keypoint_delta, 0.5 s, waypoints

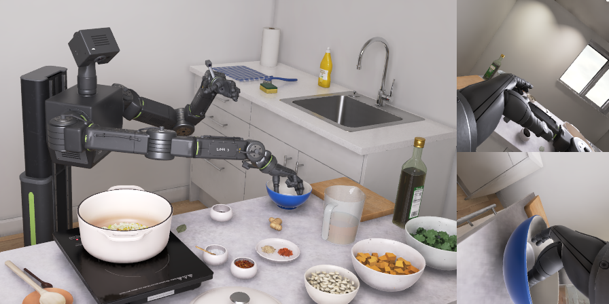R 255 846 1847, 32 89 -32, 84 -11 53, 76, tips 12 -5 104, 19 83 105, 5 83 105, -8 34 55, -18 32 49. L 9 563 2038, -36 9 -93, -92 17 37, 81, tips 13 10 103, 18 -89 104, 3 -89 105, -11 -90 102, -24 -88 86. Camera 881, 2 36 93, 100 -7 0

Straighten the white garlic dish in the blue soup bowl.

R500492499495500497503499502t503491497i500502499m500500500r500500500l500500500 L500500500500500500500500500
